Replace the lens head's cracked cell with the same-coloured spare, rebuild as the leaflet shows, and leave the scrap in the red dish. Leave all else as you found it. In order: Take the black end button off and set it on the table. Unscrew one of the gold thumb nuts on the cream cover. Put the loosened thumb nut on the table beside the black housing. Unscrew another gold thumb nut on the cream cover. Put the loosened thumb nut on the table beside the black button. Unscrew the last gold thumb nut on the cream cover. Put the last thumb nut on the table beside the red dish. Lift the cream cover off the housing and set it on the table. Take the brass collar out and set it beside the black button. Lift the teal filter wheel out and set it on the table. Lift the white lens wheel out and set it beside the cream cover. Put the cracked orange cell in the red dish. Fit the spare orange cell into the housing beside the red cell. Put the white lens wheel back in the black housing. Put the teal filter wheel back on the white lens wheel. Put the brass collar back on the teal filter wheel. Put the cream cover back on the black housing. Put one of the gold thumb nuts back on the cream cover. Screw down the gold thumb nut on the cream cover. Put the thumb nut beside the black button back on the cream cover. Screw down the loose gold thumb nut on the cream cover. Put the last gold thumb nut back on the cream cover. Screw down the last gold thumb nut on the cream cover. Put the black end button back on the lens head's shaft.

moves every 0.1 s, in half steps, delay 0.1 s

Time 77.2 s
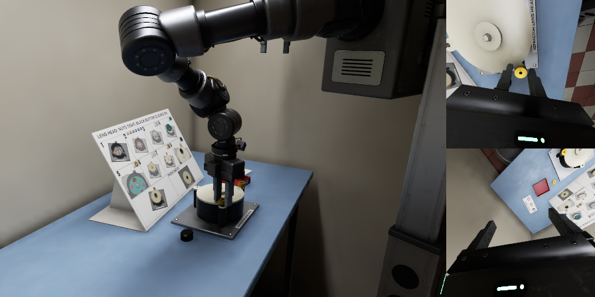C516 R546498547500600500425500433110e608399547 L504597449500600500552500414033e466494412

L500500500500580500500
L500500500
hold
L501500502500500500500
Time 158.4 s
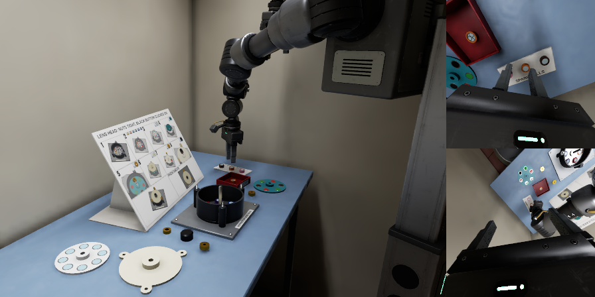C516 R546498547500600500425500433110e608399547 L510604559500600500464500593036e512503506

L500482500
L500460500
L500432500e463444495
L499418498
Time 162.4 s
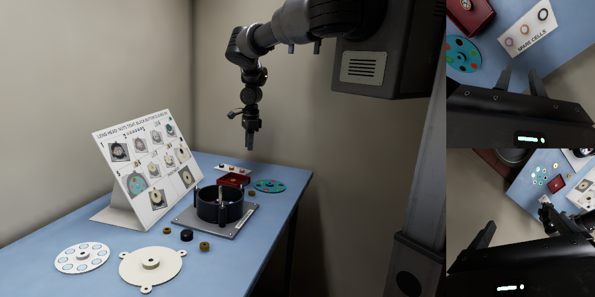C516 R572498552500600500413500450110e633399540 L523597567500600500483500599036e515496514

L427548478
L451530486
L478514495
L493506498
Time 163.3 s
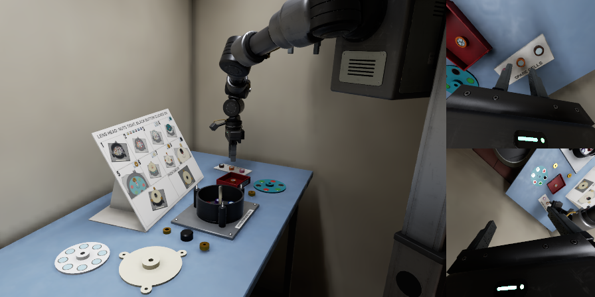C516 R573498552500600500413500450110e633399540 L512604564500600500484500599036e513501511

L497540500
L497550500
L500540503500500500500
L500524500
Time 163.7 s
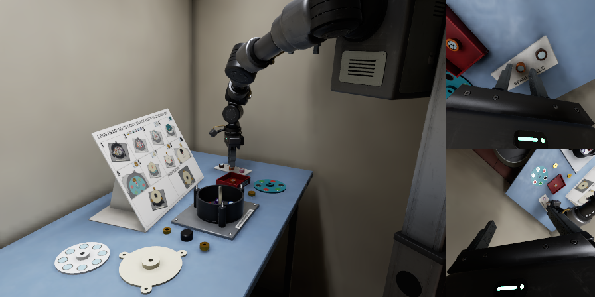C516 R573498552500600500413500450110e633399540 L511612564500600500483500599036e518507512

hold
hold
hold
hold
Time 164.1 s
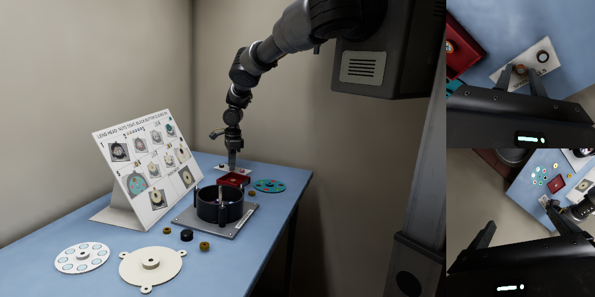C516 R573498552500600500413500450110e633399540 L511614564500600500484500599036e521510512

L500500500500500500465
hold
L500500500
hold
hold
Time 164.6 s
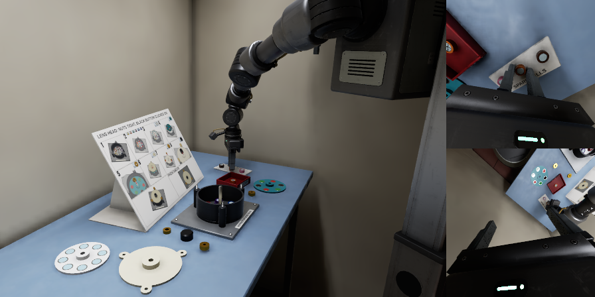C516 R573498552500600500413500450110e633399540 L511614564500600500483500599021e521510512

hold
hold
hold
L500482497
L498462491500506500500
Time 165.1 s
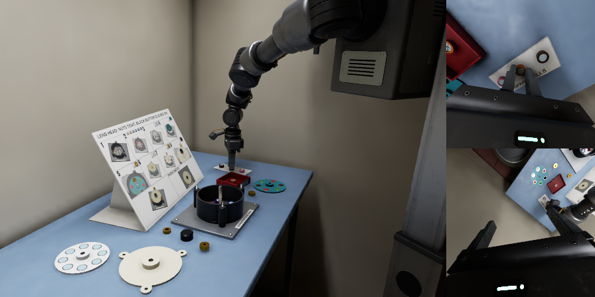C516 R573498552500600500413500450110e633399540 L511614564500600500484500599020e521510512

L492442472500522500500
L490434445499542498500
L483444409499568498500
L477464380499588498500
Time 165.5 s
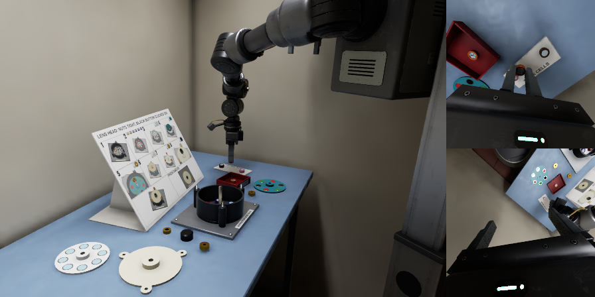C516 R573498552500600500413500450110e633399540 L509601554499600500511500599020e500496504

L476478363499600498500
L476482358499606498500e409464405
L478484359497606500500e420476400
L476484358497606500500e426488387
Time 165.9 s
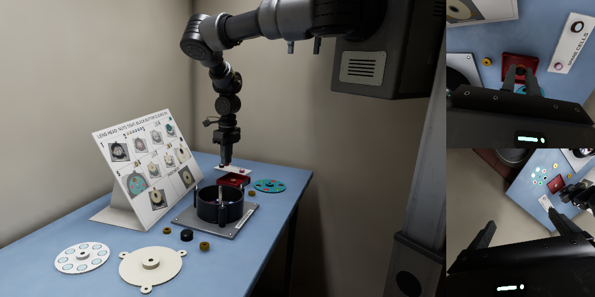C516 R573498552500600500413500450110e633399540 L505598530500600500566500575020e485489491

L474482362499604498500e437486388
L474484362499604498500e442492376
L476484363500604500500e451488374
L477484362500604500500e462500362
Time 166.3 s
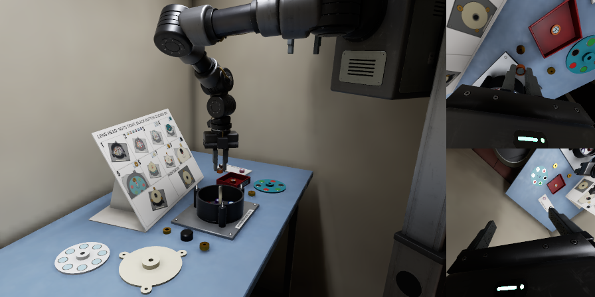C516 R572498552500600500413500450110e633399540 L500594502500600500599500511020e472486468

L476482363497606500500e469494358
L476484363497604500500e481496351
L480488378499594498500e492496357
L484492398500578500500
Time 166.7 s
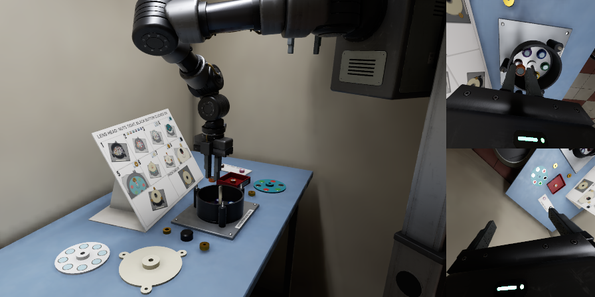C516 R573498552500600500413500450110e633399540 L495591475500600500582500443020e465485439

L487506432500552500500
L494520465500528500500
L497518490
L499508498
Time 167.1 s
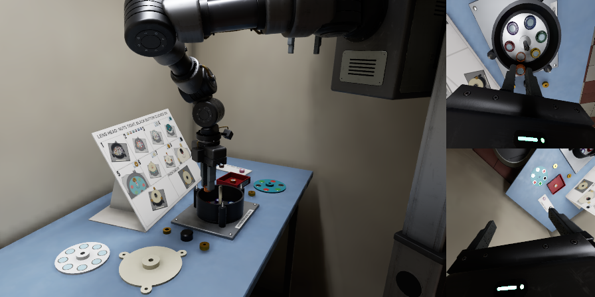C516 R573498552500600500413500450110e633399540 L493592462500600500560500420020e466485422

hold
hold
hold
hold
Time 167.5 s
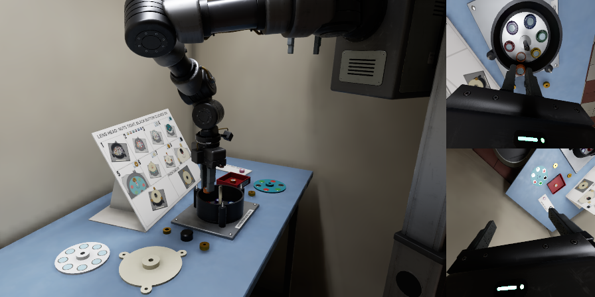C516 R573498552500600500413500450110e633399540 L493593462500600500560500420020e466486421

hold
hold
hold
L503516500
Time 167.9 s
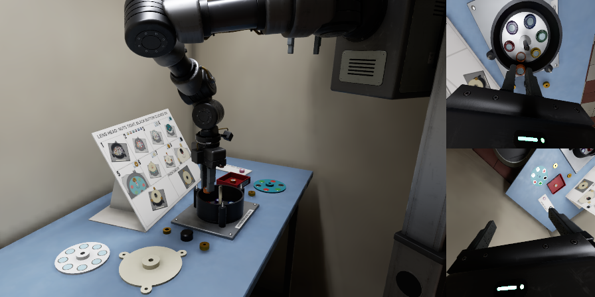C516 R573498552500600500413500450110e633399540 L493593462500600500560500420020e466485421

L504534502
L501556502
L500566500
L500560500
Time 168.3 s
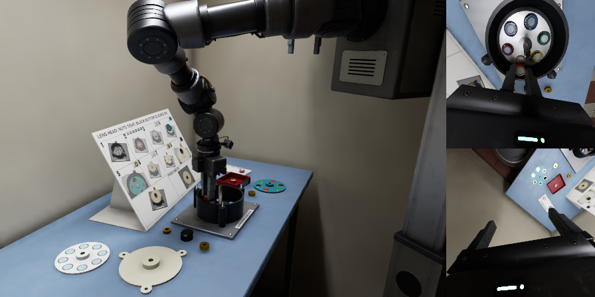C516 R573498552500600500413500450110e633399540 L493603463500600500560500420020e466491425

L500544500500500500500
L501528502
L502520499
hold
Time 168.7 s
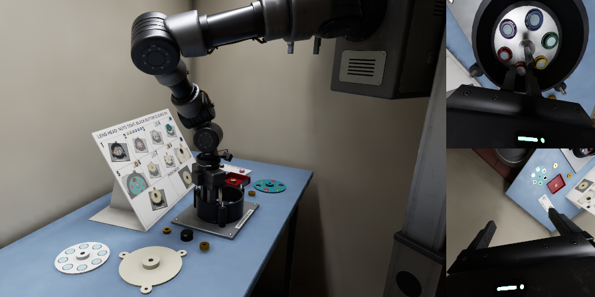C516 R572498552500600500413500450110e633399540 L493610463500600500560500420020e467495428

L500504500
hold
hold
L500500500500500500511
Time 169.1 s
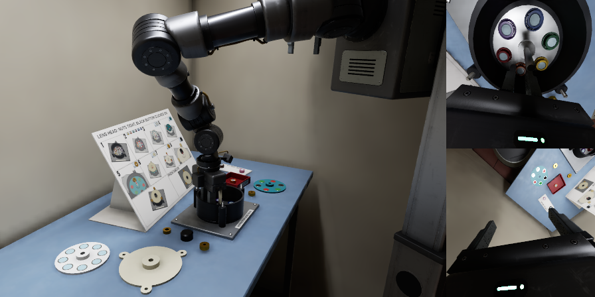C516 R573498552500600500413500450110e633399540 L494610463500600500560500420020e467495428

hold
hold
hold
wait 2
L500484500
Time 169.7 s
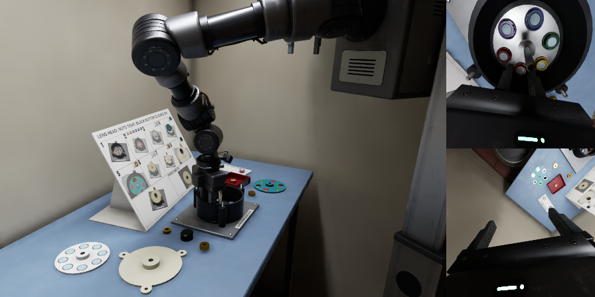C516 R573498552500600500413500450110e633399540 L493610463500600500560500420031e467495428

L500464500e499486483
L500440500e498476470
L502428499e497466471
L500436500e498468479
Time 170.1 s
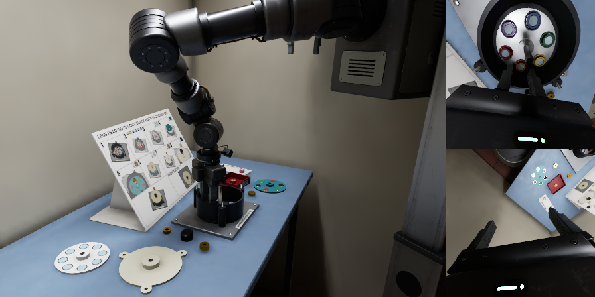C516 R572498552500600500413500450110e633399540 L493604463500600500560500420031e467493424

L500454500
L500476500
hold
hold
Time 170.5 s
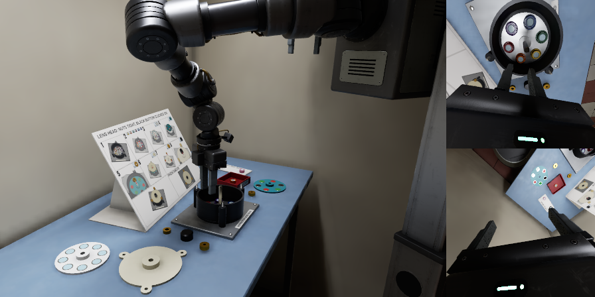C516 R573498552500600500413500450110e633399540 L493594463500600500560500420031e466488421

hold
hold
L485502489500496500516
L468504475500488500500
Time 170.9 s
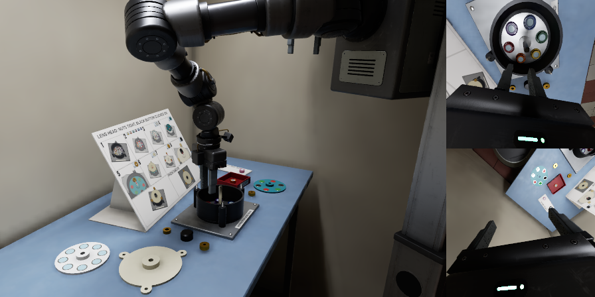C516 R572498552500600500413500450110e633399540 L493594463500600500560500420031e466488421

L441510453500478500500
L421514438500470500500
L406516423500464500500
L396516418500462500500
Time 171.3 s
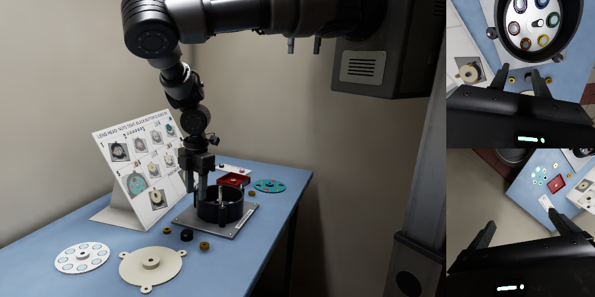C516 R573498552500600500413500450110e633399540 L483596455500600500570500429047e468486411

L391516414501460502500
L392516416501460502500
L393516417500460500500
L390518420498460501500
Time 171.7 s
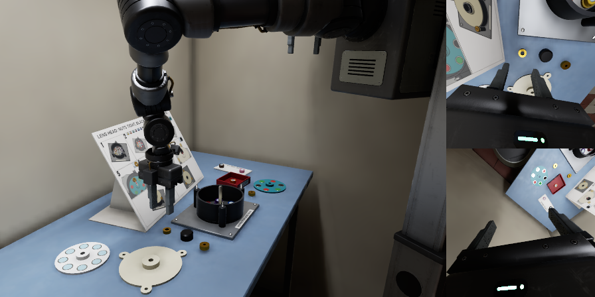C516 R573498552500600500413500450110e633399540 L462599438500600500587500450047e472483398

L386518421498458501500
L388516427500460503500
L395516435501464502500
L404514442498466501500e486532549
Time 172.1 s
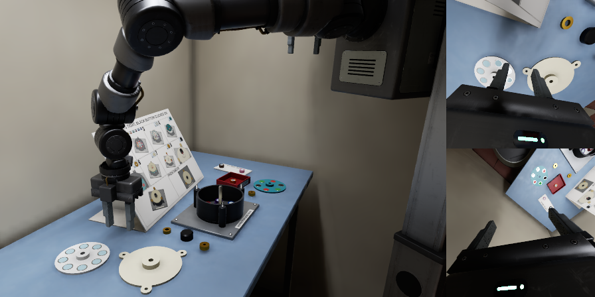C516 R573498552500600500413500450110e633399540 L439603422500600500597500477047e472485399

L427510457498474501500e488532544
L448504476500484503500e493524532
L477504485500492503500
hold
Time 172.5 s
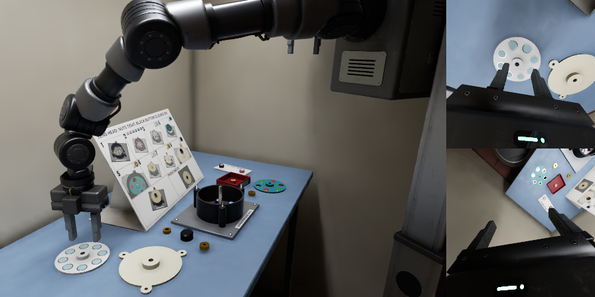C516 R572498552500600500413500450110e633399540 L423605413500600500600500496047e470491408

L500500497
L500498500500500500500
hold
hold
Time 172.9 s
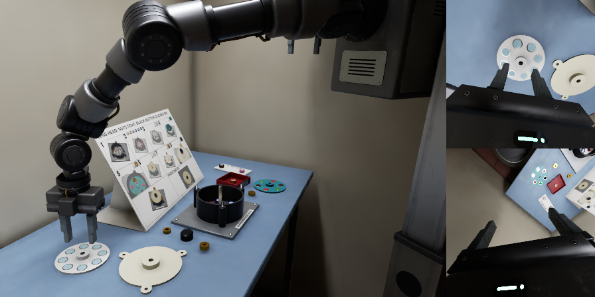C516 R573498552500600500413500450110e633399540 L423605412500600500600500496047e470491408

hold
hold
hold
L500520500
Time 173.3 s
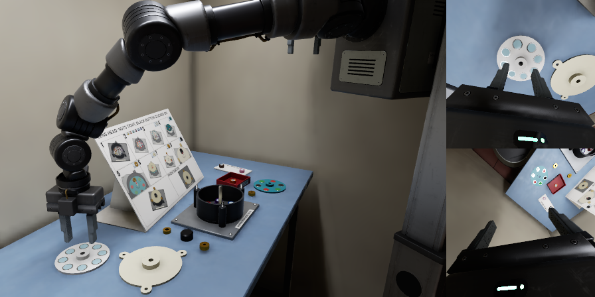C516 R573498552500600500413500450110e633399540 L422605412500600500600500496047e470492408

L500542503
L500550503
L501542502
L502524499
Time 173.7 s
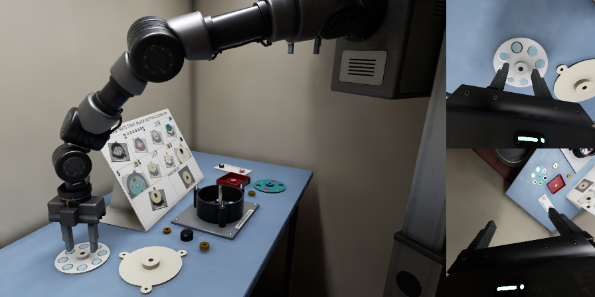C516 R572498552500600500413500450110e633399540 L422613413500600500600500496047e470497412

hold
hold
hold
L500500500500500500460
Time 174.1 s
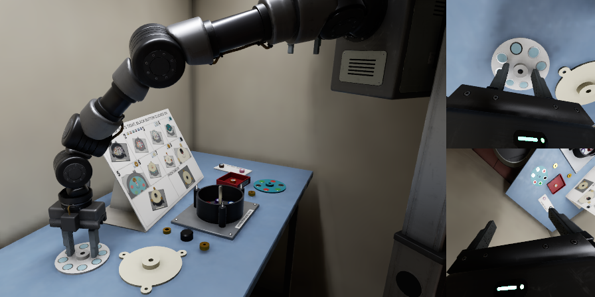C516 R573498552500600500413500450110e633399540 L423615412500600500600500496047e471500413

L498500501500500500460
L498500501500500500460
L500500500500500500463
hold
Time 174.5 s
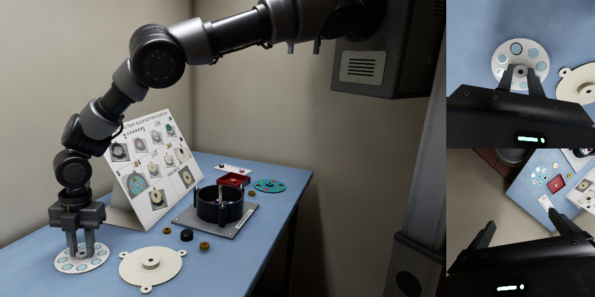C516 R572498552500600500413500450110e633399540 L422615412500600500600500496029e471500413

hold
hold
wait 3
L501480502
L506462500
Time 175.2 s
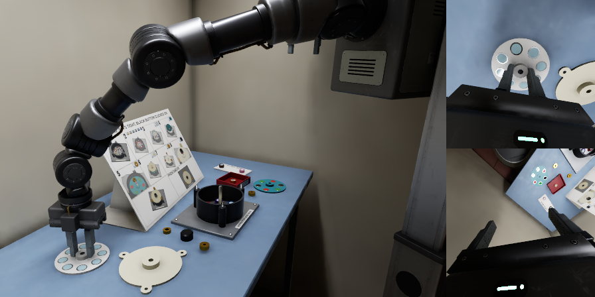C516 R573498552500600500413500450110e633399540 L423615412500600500600500496029e471501413

L525450502
L550450510
L582456525
L604466543
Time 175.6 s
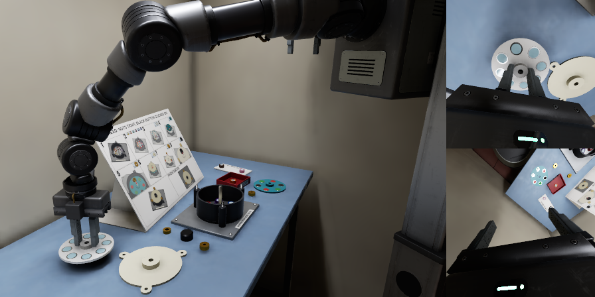C516 R572498552500600500413500450110e633399540 L429606414499600500600501497029e471487401

L613470562
L613470575
L610472583
L609472588
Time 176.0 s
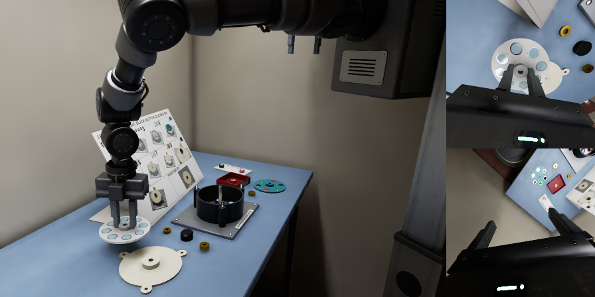C516 R573498552500600500413500450110e633399540 L448600424499600500600501496029e473482394

L608472590
L606472588
L605472589e478510555
L605472589
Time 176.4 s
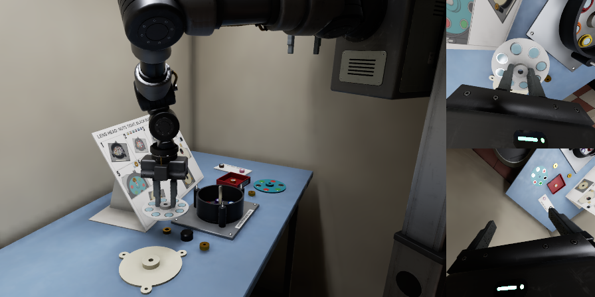C516 R573498552500600500413500450110e633399540 L470594442499600500600501496029e472482397

L602472589
L604474585
L592476577
L574484563
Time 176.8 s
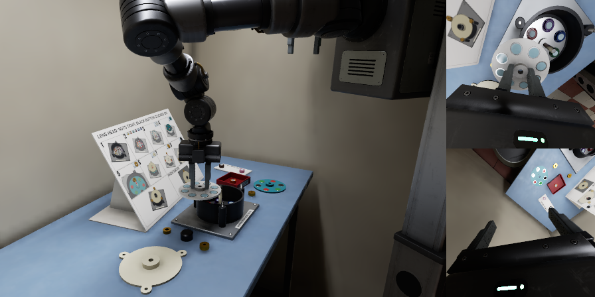C516 R572498552500600500413500450110e633399540 L491589459500600500600500496029e467486414

L549502542e495514578
L528522524
L512528508
L506524500
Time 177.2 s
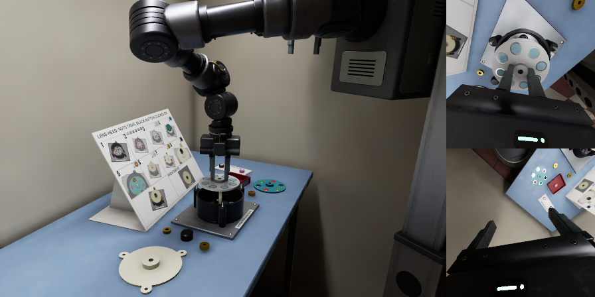C516 R573498552500600500413500450110e633399540 L502589469500600500600500496029e466489430

L500514500
hold
hold
hold
